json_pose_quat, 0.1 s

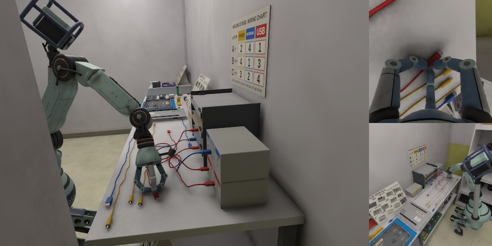R 473 -333 10, 10 -49 -86, -76 -60 25, 14, tips 0 -15 132, 13 7 132, -13 7 132. Base. Camera 536 -974 448, 8 95 -31, 99 -10 -6
{"arm": {"position": [0.473, -0.333, 0.010], "rotation": [0.212, 0.881, -0.394, 0.153], "gripper": 0.014, "thumb": [0.000, -0.015, 0.132], "index": [0.013, 0.007, 0.132], "middle": [-0.013, 0.007, 0.132]}, "base": [0.000, 0.000, 0.000]}

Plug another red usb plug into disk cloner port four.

{"arm": {"position": [0.474, -0.333, 0.005], "gripper": 0.015, "thumb": [0.000, -0.016, 0.133], "index": [0.014, 0.008, 0.133], "middle": [-0.014, 0.008, 0.133]}}
